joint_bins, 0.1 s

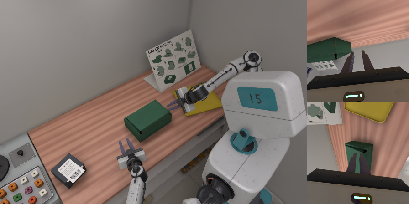R joints 125 34 -115 121 75 -64 16, 511 -97 142, 60 9 -80, -78 28 -56, 13. L joints 89 77 -107 128 8 -29 80, 551 224 94, 85 -37 -37, 40 92 0, 30. Torso joints 313. Base. Camera 2 571 1108, 47 -48 -74, -72 -69 0

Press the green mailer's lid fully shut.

120 125 136 109 152 131 115 26 128 128 128 128 128 128 128 60 128 128 128 128
